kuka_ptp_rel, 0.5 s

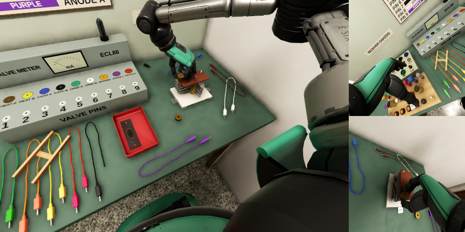R joints 114 39 -117 89 89 -107 160, 508 -285 902, 1 0 -100, -43 -90 -1, 21, tips 14 29 124, 24 65 125, 6 65 125, -10 43 56, -22 42 51. L joints 85 127 -52 140 105 -65 20, 320 378 1070, 0 0 -100, -100 0 0, 96, tips 15 12 123, 21 -106 124, 4 -106 125, -13 -107 122, -28 -104 102. Torso joints 221. Base. Head -28 47. Camera 135 -36 1260, 49 -32 -81, -46 -89 7

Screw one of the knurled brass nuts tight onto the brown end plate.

R: PTP_REL {A1 5.98, A2 16.12, A3 -4.27, A4 24.84, A5 -27.42, A6 19.28, A7 -40.72}
R: GRIP(26.8)
R: SET_thumb({thumb_x -0.3, thumb_y -2.1, thumb_z 0.1})
R: SET_index({index_x 0.3, index_y 3.1, index_z 0.2})
R: SET_middle({middle_x 0.0, middle_y 2.4, middle_z 0.2})
R: SET_ring({ring_x 0.1, ring_y -1.3, ring_z 2.2})
L: PTP_REL {A1 -0.16, A2 -0.15, A3 -0.11, A4 -0.08, A5 -0.19, A6 0.10, A7 0.06}
